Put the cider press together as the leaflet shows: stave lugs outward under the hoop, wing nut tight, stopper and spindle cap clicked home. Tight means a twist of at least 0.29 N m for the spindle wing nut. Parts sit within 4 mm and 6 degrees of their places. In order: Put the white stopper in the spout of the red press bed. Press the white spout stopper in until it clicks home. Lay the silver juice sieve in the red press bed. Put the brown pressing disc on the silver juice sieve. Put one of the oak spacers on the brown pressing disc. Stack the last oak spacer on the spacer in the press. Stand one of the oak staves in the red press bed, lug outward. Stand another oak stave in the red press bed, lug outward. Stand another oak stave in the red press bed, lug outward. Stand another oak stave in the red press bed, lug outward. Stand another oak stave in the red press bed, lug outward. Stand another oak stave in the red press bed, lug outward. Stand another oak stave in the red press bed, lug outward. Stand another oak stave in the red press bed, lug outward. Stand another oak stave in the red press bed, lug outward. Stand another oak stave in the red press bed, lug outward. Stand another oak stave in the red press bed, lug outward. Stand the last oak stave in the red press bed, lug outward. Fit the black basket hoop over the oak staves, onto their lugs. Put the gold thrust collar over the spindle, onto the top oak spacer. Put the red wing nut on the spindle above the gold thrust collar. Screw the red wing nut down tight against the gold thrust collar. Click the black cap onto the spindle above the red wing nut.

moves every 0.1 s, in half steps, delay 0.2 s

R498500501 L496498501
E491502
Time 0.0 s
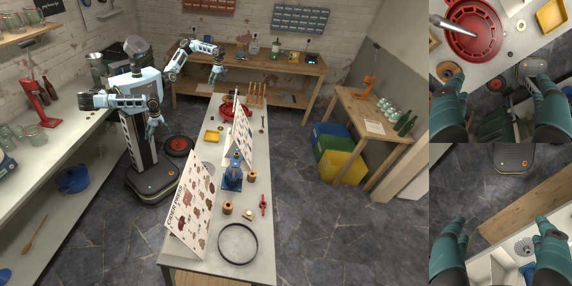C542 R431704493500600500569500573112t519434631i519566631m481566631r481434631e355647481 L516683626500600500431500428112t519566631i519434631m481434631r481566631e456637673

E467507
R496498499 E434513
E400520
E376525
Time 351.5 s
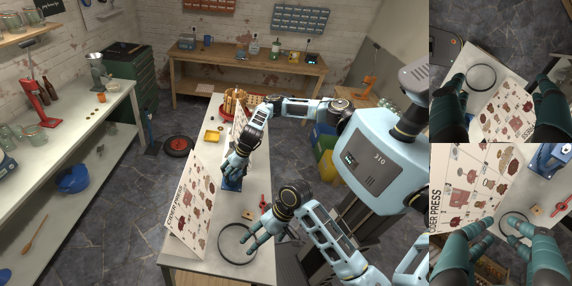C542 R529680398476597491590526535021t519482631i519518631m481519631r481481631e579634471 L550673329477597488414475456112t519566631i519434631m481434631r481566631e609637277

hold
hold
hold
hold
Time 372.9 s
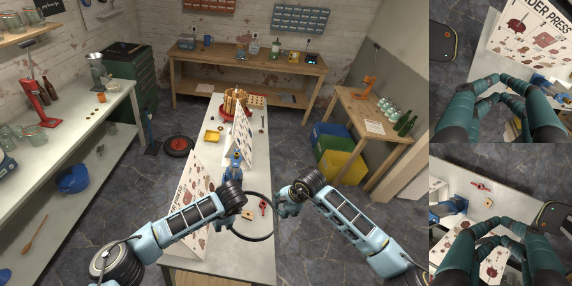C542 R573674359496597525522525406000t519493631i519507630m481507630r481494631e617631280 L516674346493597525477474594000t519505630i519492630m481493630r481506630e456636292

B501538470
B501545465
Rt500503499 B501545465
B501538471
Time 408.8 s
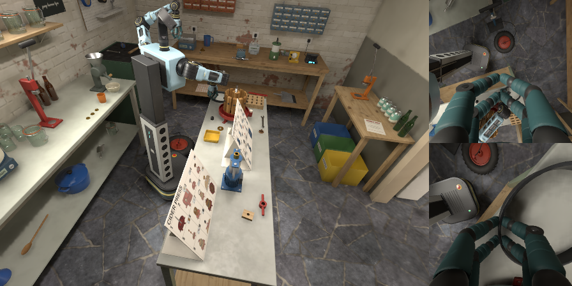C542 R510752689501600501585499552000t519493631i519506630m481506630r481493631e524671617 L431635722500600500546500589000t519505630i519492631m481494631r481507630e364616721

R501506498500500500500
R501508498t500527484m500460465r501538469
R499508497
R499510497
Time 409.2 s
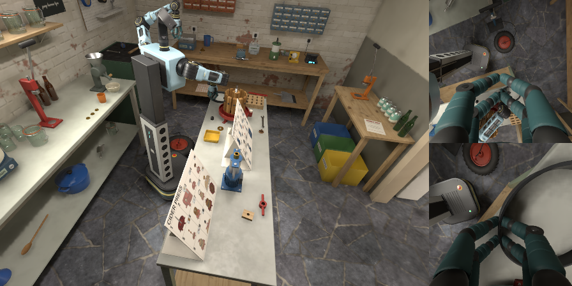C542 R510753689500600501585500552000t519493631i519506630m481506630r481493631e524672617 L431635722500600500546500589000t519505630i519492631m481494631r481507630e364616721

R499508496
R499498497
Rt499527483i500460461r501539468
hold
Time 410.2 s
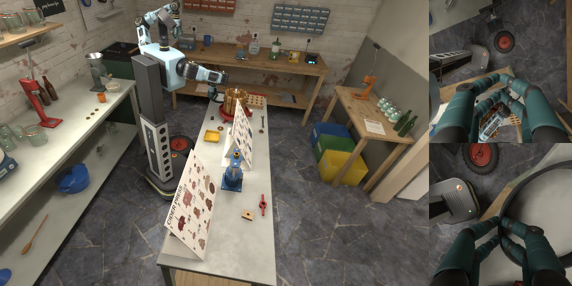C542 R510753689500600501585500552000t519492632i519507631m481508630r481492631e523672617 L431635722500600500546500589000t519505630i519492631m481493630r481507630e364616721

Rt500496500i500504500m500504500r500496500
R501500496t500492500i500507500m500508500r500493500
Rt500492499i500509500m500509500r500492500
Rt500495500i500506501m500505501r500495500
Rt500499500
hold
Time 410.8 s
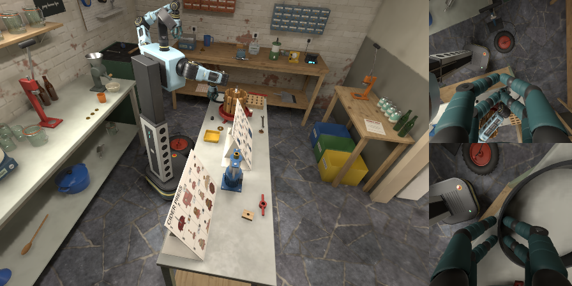C542 R510753689500600501585500552015t519484631i519515631m481515630r481485631e524672617 L431635722500600500546500589000t519505630i519492631m481493630r481507630e364616721

hold
R499490497
R499472497
R499452497500504500500
R501434498499510502500
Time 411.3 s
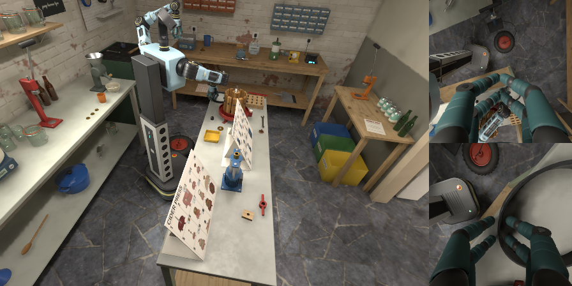C542 R510752688500600501585499552017t519484631i519516631m481516631r481484631e524671617 L431635722500600500546500589000t519505630i519492631m481493630r481507630e364616721

R501428498499522502500
R501434498497534503500
R499452497497536503500
R501472498497524503500
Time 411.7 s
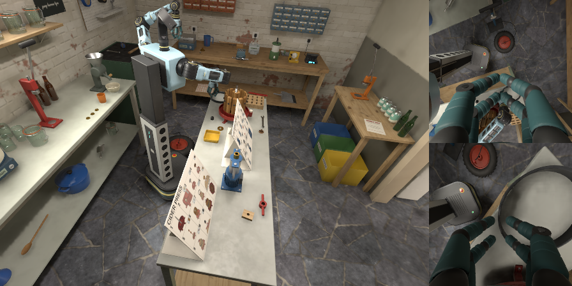C542 R510741689500600501589500545017t519484631i519516631m481516631r481484631e526668616 L431635722500600500546500589000t519505630i519492631m481493630r481507630e364616721

hold
hold
hold
Lm500504499
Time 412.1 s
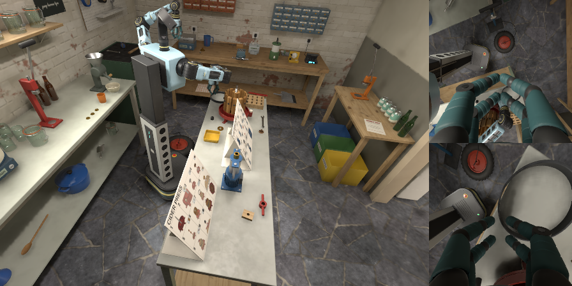C542 R510737689498600500595502532017t519484631i519516631m481516631r481484631e527666615 L431635722500600500546500589000t519505630i519492631m481493630r481507630e364616721

hold
R501500496
R502500494
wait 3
R513500498501518503500t500505500i500494500m500495500r500505500 L512520496
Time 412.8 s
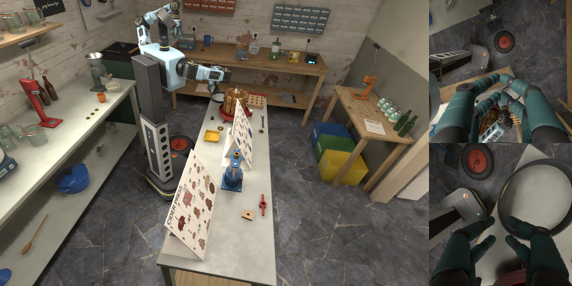C542 R510737688498600499595502532017t519484631i519516631m481516631r481484631e528666615 L431635722500600500546500589000t519505630i519492631m481494630r481507630e364616721

R530500498501540504500t500506500 L528544493503498499500
R558500497500570506500t500506500i500494500m500495500r500505500 L549580492505498498500
R577498497499592508500t500506500i500494500m500495500r500505500 L565606489508498496500
R592498496501608511500t500506500i500494500m500495500r500505500 L577626486508498494500
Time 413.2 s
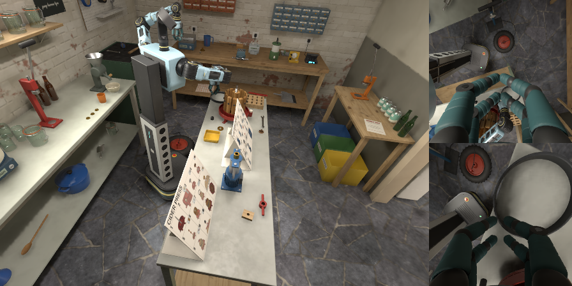C542 R515737688496600500599504512006t519489631i519511631m481512631r481488631e528666614 L436642721500600501546499589000t519505630i519492631m481494631r481507630e365617722

R597498495504616512500t500505500i500494500m500495500r500505500 L582634484508498494500e547516518
R597500493507620511500m500495500r500505500 L584638484509496492500
R596502493508622509500t500509496i500487494m500488495r500512495 L584638484509496492500
R595502495509622505500t500505498i500492497m500495498r500506498 L583638486509496492500
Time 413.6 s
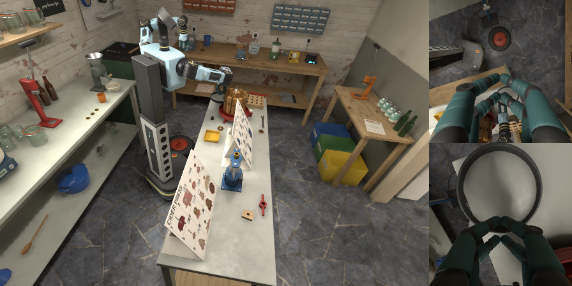C542 R529737688490599505588511454000t519494632i519507632m481507631r481492631e530667611 L448662720502600505545494589000t519505630i519492631m481494631r481507630e371620725

R592504496511622504500i500494497r500504498 L583640486509498492500
R586508496512620502500i500493497r500504498 L583640486509498492500e594534509
R577512497512616502500t500504498i500494497 L583640486511498493500e599534502
R560516497511600499500 L583638486511496493500
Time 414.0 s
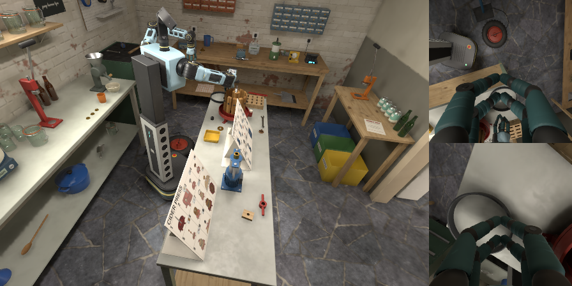C542 R546738688494598517532518407000t519494632i519507632m481506631r481494631e531667606 L463687718504599511543489590000t519505630i519492631m481494631r481507630e384624728

R541518497510580497500 L583640486511496491500
R522520499508558496500m500495498r500505498 L582640488510496491500
R509520499505542498500 L582638488510498491500
R501514498503524499500t500503498 L580634489509498492500m500503498
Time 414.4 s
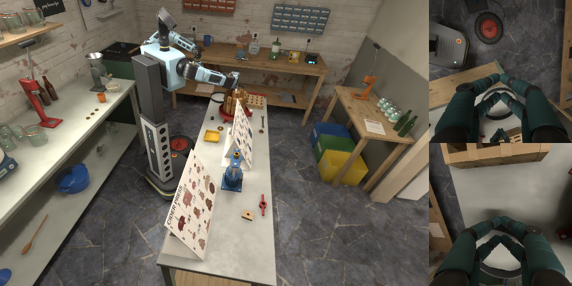C542 R558741688507597523471524407000t519494631i519507632m481506631r481494631e532669604 L480715716506598517540482590000t519505630i519492631m481494631r481507630e407635726

L576626488509498492500
Ri500494497 L561602489508498494500
L543574492506498494500
Rm500496498 L523540495m500503499
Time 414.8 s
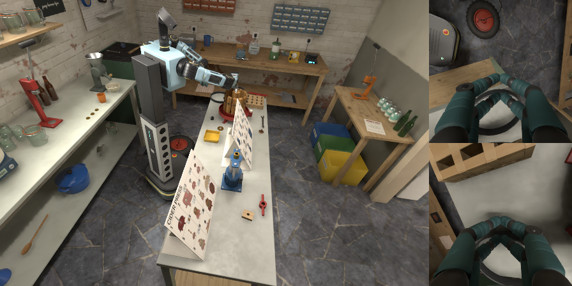C542 R558743688510597523462525411000t519494631i519506632m481506631r481494631e531670603 L493736715508597521539477589000t519505630i519492631m481494630r481507630e420646721

L510518497
Rt500503499i500495498r500504498
hold
hold
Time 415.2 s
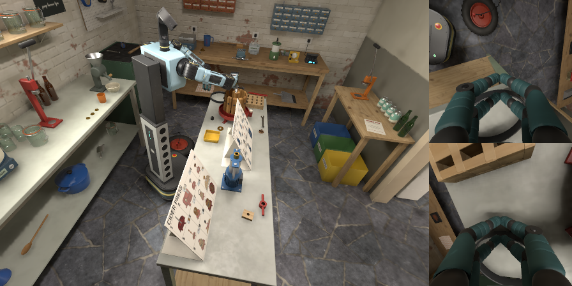C542 R558743688510597523462525411000t519494631i519506631m481506631r481494631e531670603 L497743714510597523537475589000t519505630i519492631m481493630r481507630e426653717

R498498499m500496498
Rt500502499r500504498
Rt500502498i500496497
hold
hold
Ri500496498
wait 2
R496498501 Lm500504498
Rm500497498 L499498502
R496496501 Lr500496498
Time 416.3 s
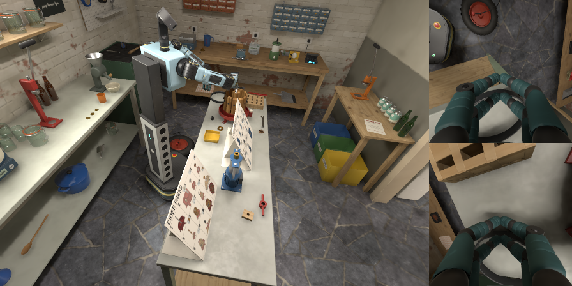C542 R558743688510597523462525411000t519494630i519506630m481506631r481493631e531670604 L498743714510597523537474589000t519505630i519492631m481493630r481507630e426653717

Lm500504499
Rr500503498
Lr500496499
Rt500502499
R496510499501502498500i500497499 L499506497
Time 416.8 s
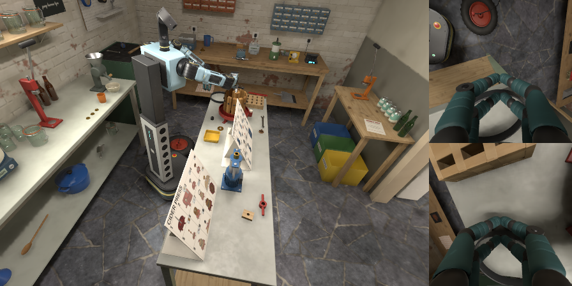C542 R558743688510597523462525411000t519494630i519506630m481507630r481493630e531670604 L498743714510597523537475589000t519505630i519492631m481494631r481507630e427653716

R494528500503502499500 L504516493502502501500
R491546501 L509528492
R491552501 L511534493
R494542500 L508538494
R494524500 L503536497
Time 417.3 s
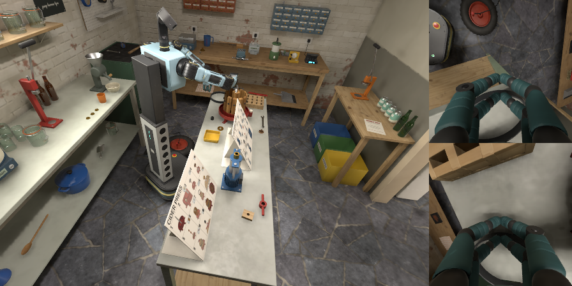C542 R557747688511597524461526412000t519493630i519507631m481507630r481493630e530672605 L499746713510597524538474589000t519505630i519492631m481493631r481506631e428655715

L499528497
R496500499 L498514499r500497498
hold
Lm500503498
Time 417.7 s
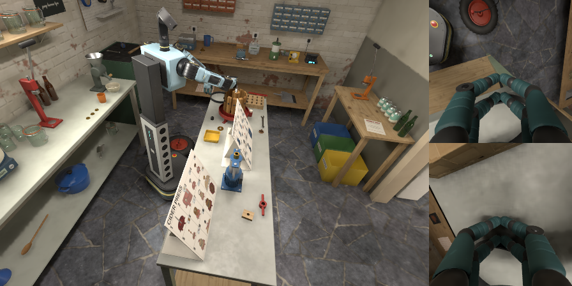C542 R557753689511596524461526412000t519493630i519507631m481507630r481493630e528674606 L500752713510597524538474589000t519505630i519492631m481493631r481506631e430659712

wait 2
R494496500 L499498497
R489496501 L504498495
R486498504 L509498492
R486498504 L511498493
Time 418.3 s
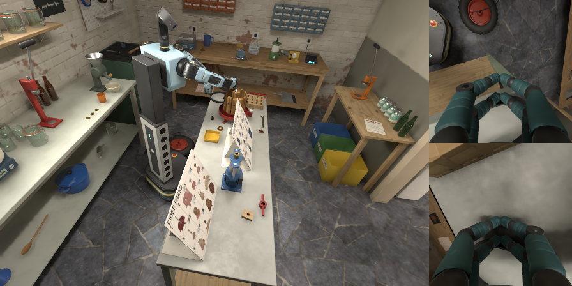C542 R557753689511596524461526412000t519493630i519507631m481507630r481493630e528674606 L500753713510597524538474589000t519505630i519492631m481493630r481507630e430660712

R484498505 L511498493
R484498505 L511498493
hold
R483498507 L509498492
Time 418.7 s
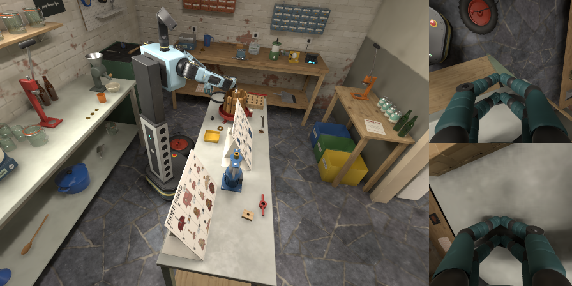C542 R556753689512596524461526412000t519493630i519507631m481506630r481493630e528674606 L502753712509597524538474589000t519505630i519492631m481493630r481507630e432660710

R483490507 L509490492
R483476507 L509476492
R485462507 L509462492
R483454507 L508452490
R481460506 L506460489
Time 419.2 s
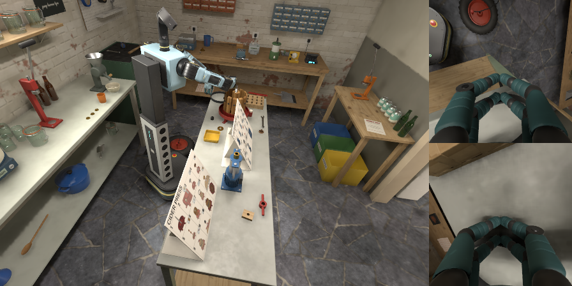C542 R556751689512597523461526412000t519493630i519507631m481507630r481494630e529673605 L502752713509597524538474589000t519505630i519492631m481493630r481507630e431659711

L507474492r500496499
R482488509 L507488492m500504499
hold
hold
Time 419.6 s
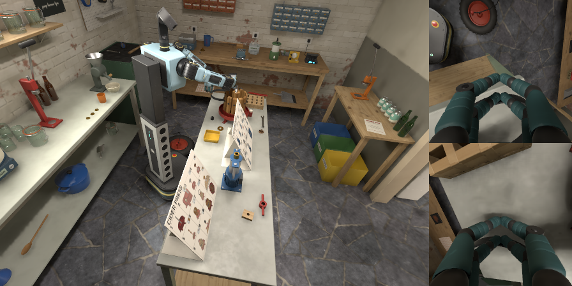C542 R556746688512596523461526412000t519493630i519507631m481507630r481494630e531672604 L502746712509596525538474589000t519505630i519492631m481493630r481507630e431656713

hold
hold
R486470504 L510468489
R491444501 L515442486
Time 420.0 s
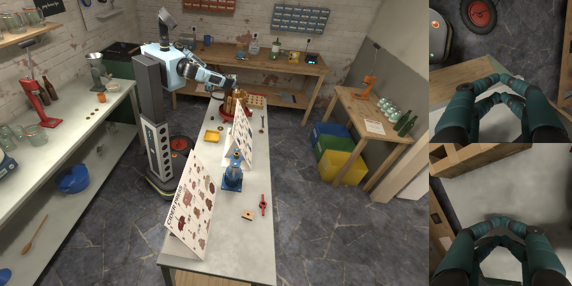C542 R556746689512597523461526412000t519493630i519507631m481507630r481494630e531672604 L502746713509597525538474589000t519505630i519492631m481494630r481507631e431656713

R494414498 L521412482
R498398495 L522396480
R499386496 L524384479
R499382496r500504499 L524382479
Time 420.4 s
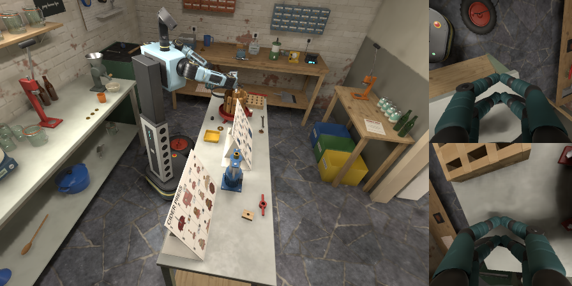C542 R558734687512596524461526412000t519494630i519507631m481507630r481494630e534667600 L504734711509596525538474589000t519505630i519492631m481494631r481507631e430650714

R500380494 L524380479
R500380494 L524380479
R500380494 L524380479
R498380493m500495498 L522380478
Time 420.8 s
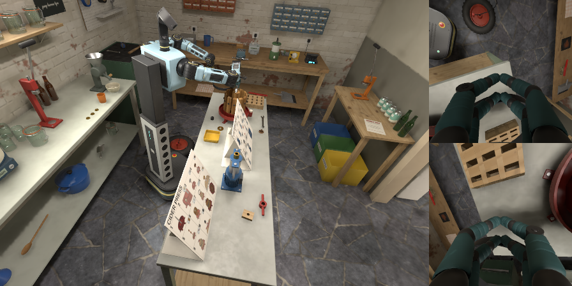C542 R560717685512596524461527412000t519494630i519507631m481507631r481494630e536661597 L506717709509596525538474589000t519505630i519492631m481494631r481507631e430642714

R498380495 L522380478
R499380496 L522380478r500495498
R499382496 L524380479
R498384495 L524384479
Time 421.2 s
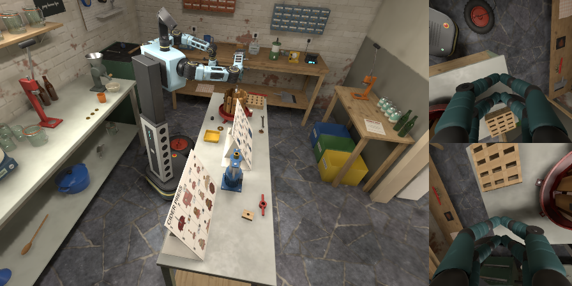C542 R563696683512596524461527412000t519494630i519507631m481507631r481494631e538653596 L509696707509597525538474589000t519505630i519492631m481494631r481507631e430633713

R495398496 L522398480
R492418497 L517418482
R489448502 L512448485
hold
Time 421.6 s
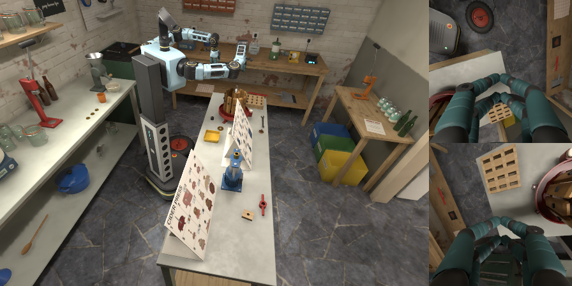C542 R566678681512596524461526412000t519494630i519507631m481507631r481494631e538646596 L512678705509597524538474589000t519505630i519492631m481493631r481507631e432626709

R482488509
hold
hold
hold
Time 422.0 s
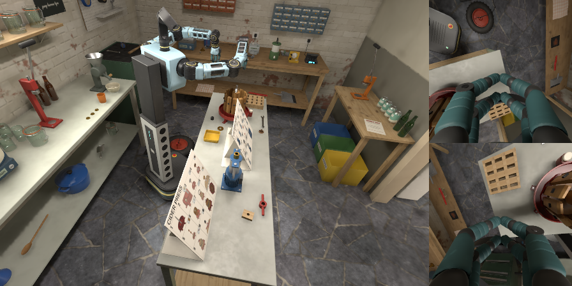C542 R567673680512597523461526412000t519494630i519507631m481507631r481494631e538643597 L513673704509597524538474589000t519505630i519492631m481493631r481507631e432623707

L505496491 B499499499
B494494490
B485486473
B474477456
Li500504498 B467471444
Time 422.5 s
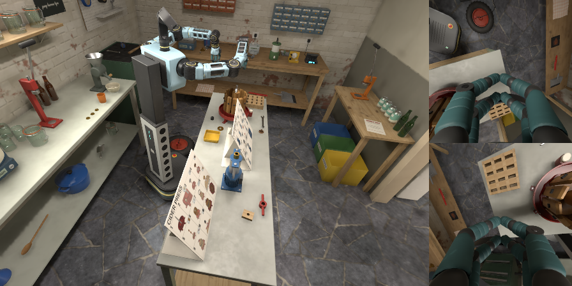C542 R567673679512597523460526412000t519494630i519507631m481507631r481494631e538643595 L514674703509597524539474588000t519505630i519492631m481493631r481507631e433623705

B464469438
B465470441
B471475451
B481483467
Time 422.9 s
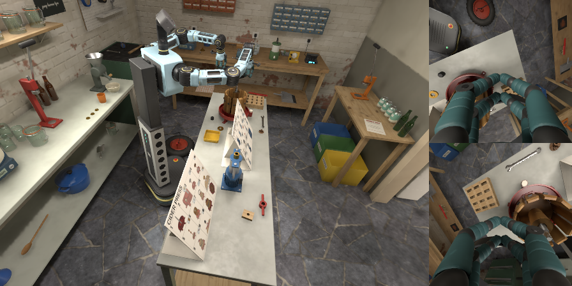C542 R576673629516596521445527421000t519494630i519507631m481507631r481494631e531643549 L527673662513596523554474580000t519505630i519492630m481493631r481507631e450623678

B492493485
hold
hold
hold
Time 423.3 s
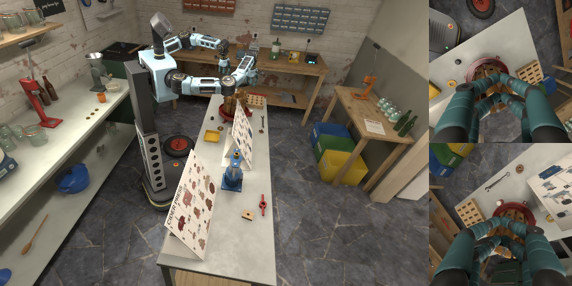C542 R576673606518596520439527426000t519494630i519507631m481507631r481494631e527643536 L531673644515596522560473575000t519505630i519492630m481493631r481507631e454624670

hold
hold
hold
hold
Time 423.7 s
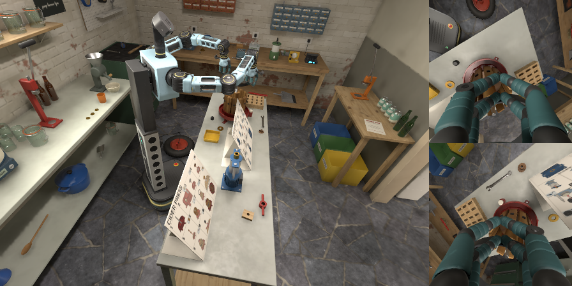C542 R577673609518597519439526425000t519494630i519507631m481507631r481494631e527643536 L531674647515597521560474576000t519505630i519492630m481493631r481507631e454623670

hold
hold
R483496511
hold
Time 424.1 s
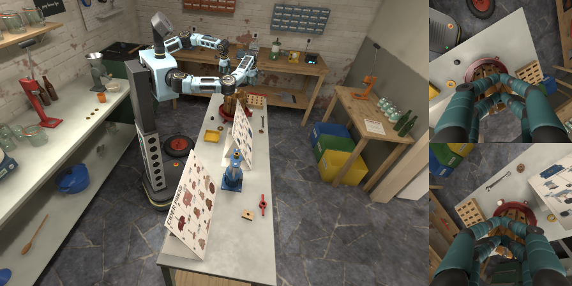C542 R577673608518597519439526425000t519494630i519507631m481507631r481494631e527643536 L531673646515597521560474575000t519505630i519492630m481493631r481507631e454624670

Li500503498
hold
Li500503499
R485500515 L504500492
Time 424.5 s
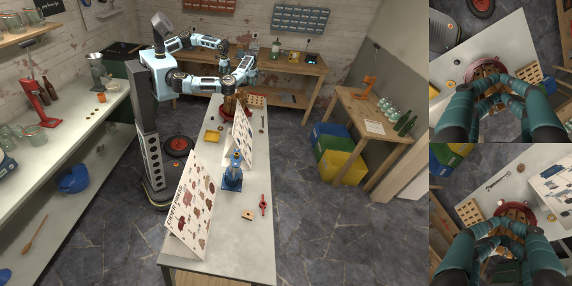C542 R577673608518596520439526425000t519494630i519507631m481507631r481494631e527643536 L531673645515597521560474575000t519505630i519492630m481493631r481507631e454623670

R485518513 L505520490
R487544509 L507544488
R489574509 L509574489
R491592509 L511592487
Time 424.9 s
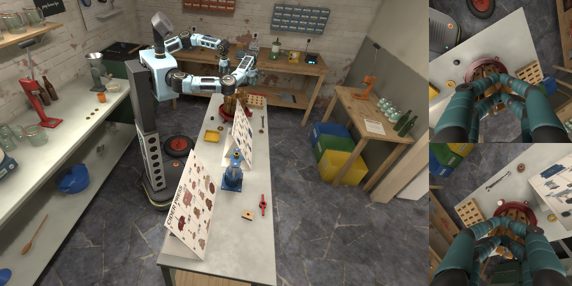C542 R577676608518597519439526425000t519494630i519507631m481507631r481494631e527644535 L531675646515597521560474576000t519505630i519492630m481493631r481507631e455625670

R491588509 L511590489
R489570511 L509572489
R487542511 L507542488
hold
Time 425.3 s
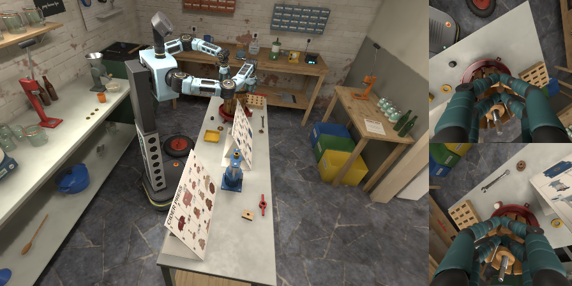C542 R578689608517597519439526425000t519494630i519507631m481507631r481494631e527649534 L532689645515597521560474575000t519505630i519492630m481493631r481507631e456631670

hold
hold
R483496513
hold
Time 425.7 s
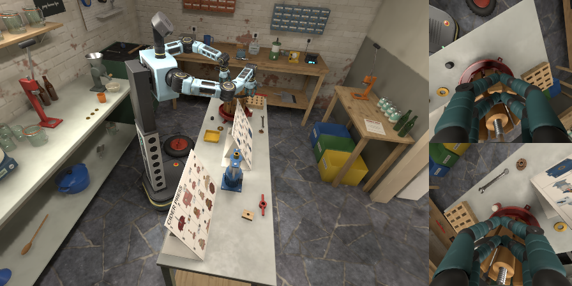C542 R579695608518597519439526425000t519494630i519507631m481507631r481494631e527652533 L533695645515597521560474575000t519505630i519492630m481493631r481507631e457633670

hold
R481496515 L501498492
R477498517 L496500494
R475500518 L494500496
R475502518 L494502496
R477504517 L496502496
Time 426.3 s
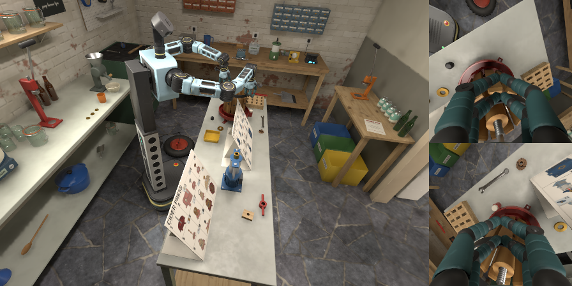C542 R578695608518597519439526425000t519494630i519507631m481507631r481494631e527652533 L532695645515597521560474575000t519505630i519492630m481493631r481507631e457633670

R479506515 L498506494
R481508513 L501508492
R483508513 L503510490i500504498
R485508513 L503510490
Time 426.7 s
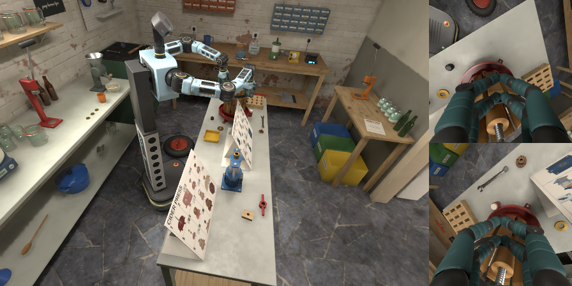C542 R577697609518597519439526425000t519494630i519507631m481507631r481494631e527653533 L531697646515597521560474575000t519505630i519492630m481493631r481507631e456633672

R485508513 L503510490
R483510513 L503508490i500504499
R483510513i500496498 L503508490
R483510513 L505508490
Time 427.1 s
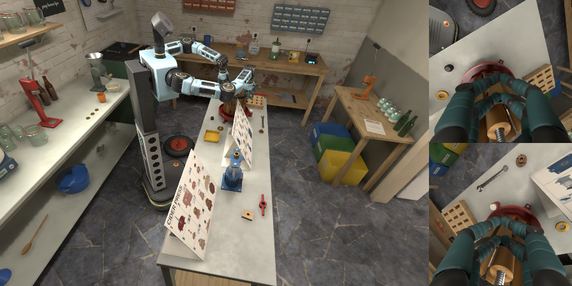C542 R577699609518597519439526425000t519494630i519507631m481507631r481494631e526654533 L531699646515597521560474575000t519505630i519492630m481493631r481507631e456635672

R483510513 L505510490
R483510513 L505510490
R483510513 L503510490
R483508513 L503510490
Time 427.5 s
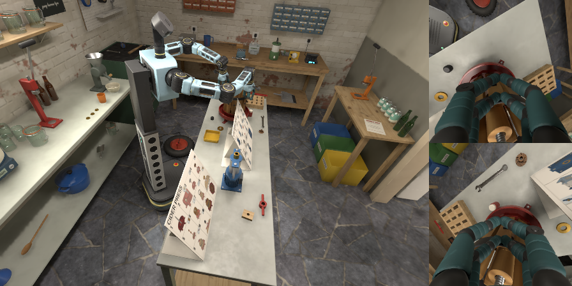C542 R577701609518597519439526425000t519493630i519506630m481507631r481494631e526654533 L531701646515597521560474575000t519505630i519492631m481493631r481507631e456636672

R483508513 L503510490
R483510513 L503508490
R483510513 L505508490
R483510513 L505508490
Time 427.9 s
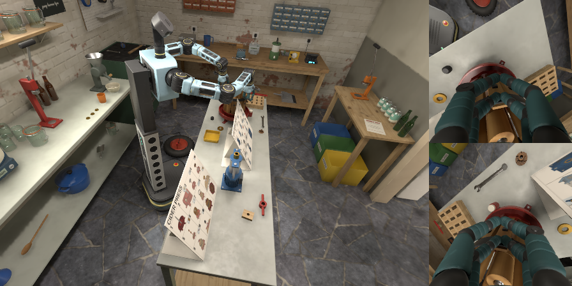C542 R577704609518597519439526425000t519493630i519506630m481507631r481494631e526655533 L531704646515597521560474575000t519505630i519492631m481493631r481507631e456637672

R485510513 L505510490
R483510513 L503510490
R483510513t500501499 L503510490
R483510513 L503508490
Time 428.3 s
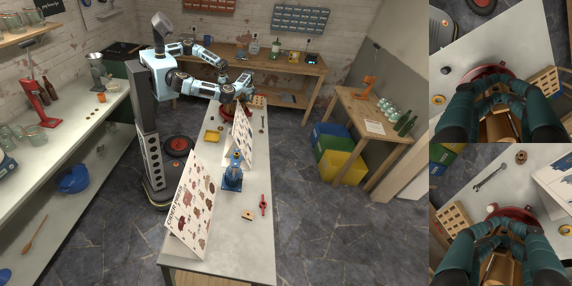C542 R577706609518597519439526425000t519493630i519506630m481507631r481494631e526656533 L531706646515597521560474575000t519505630i519492631m481493631r481507631e457638672

R483510513 L505508490
R483510513 L505508490i500503498
R483510513t500502500i500497499 L505510490
R483510513 L503510490
